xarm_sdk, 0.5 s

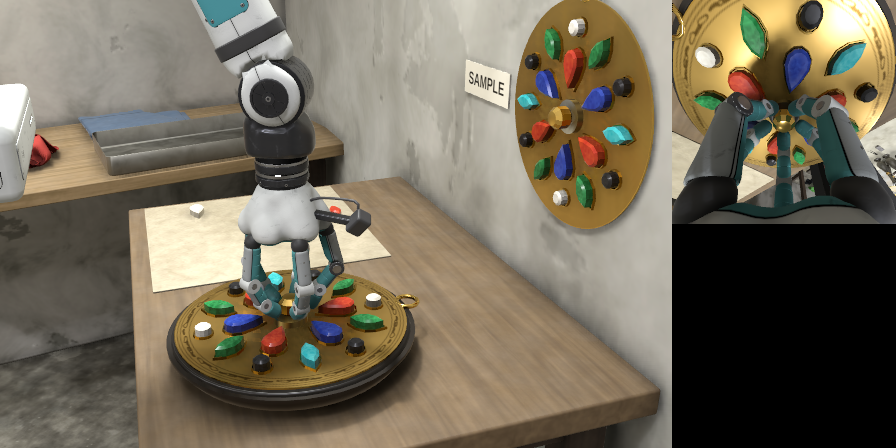R 440 -193 70, 0 0 -100, -97 25 0, 31, tips 0 -24 146, 21 -7 146, 14 19 146, -14 19 146, -23 -8 146. Base. Camera 258 -916 470, 30 88 -38, 94 -33 -3
arm.set_servo_cartesian([440.5, -193.4, 69.6, 179.9, 0.2, -104.4])
arm.set_gripper_position(166)
arm.move_thumb(0.0, -24.0, 145.9)
arm.move_index(21.4, -7.3, 146.3)
arm.move_middle(13.6, 18.6, 146.4)
arm.move_ring(-13.8, 18.6, 145.7)
arm.move_little(-22.6, -7.9, 145.6)
base.move(0.0, 0.0, 0.0)

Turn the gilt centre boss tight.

arm.set_servo_cartesian([441.0, -193.9, 67.9, 180.1, 0.1, -65.7])
arm.set_gripper_position(184)
arm.move_thumb(0.0, -24.2, 146.4)
arm.move_index(24.3, -7.6, 146.5)
arm.move_middle(15.3, 19.9, 146.9)
arm.move_ring(-14.8, 20.5, 146.7)
arm.move_little(-23.6, -7.9, 146.6)
base.move(0.0, 0.2, 0.0)
